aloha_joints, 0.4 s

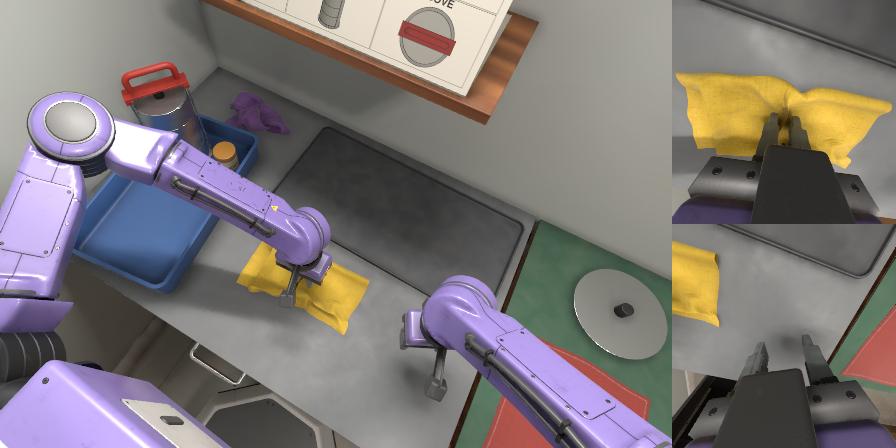R joints 134 36 40 120 -48 -67 50, 422 -158 97, 0 1 -100, 50 -86 0, 50. L joints 105 32 58 112 -66 -74 104, 428 95 14, 1 0 -100, 13 -99 0, 18. Torso joints 685. Base. Camera 219 -79 798, 40 22 -89, 55 -84 4
[1.827, 0.555, 1.010, 1.951, -1.157, -1.296, 1.813, 0.19, 2.339, 0.626, 0.692, 2.102, -0.839, -1.167, 0.870, 0.53, 0.685, 0.000, 0.000, 0.000]

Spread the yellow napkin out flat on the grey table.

[1.822, 0.553, 1.007, 1.944, -1.163, -1.290, 1.817, 0.13, 2.337, 0.625, 0.693, 2.099, -0.837, -1.168, 0.869, 0.53, 0.685, 0.000, 0.000, 0.000]
